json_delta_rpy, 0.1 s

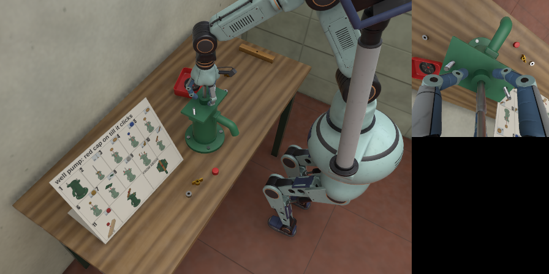R 396 247 963, 0 -1 -100, 0 100 -1, 52, tips 0 -34 146, 29 17 146, -30 18 147. Base. Camera -79 982 1897, 32 -50 -80, -84 -54 0

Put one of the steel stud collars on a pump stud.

{"arm": {"position": {"x": 0.1, "y": 0.0, "z": 13.9}}}
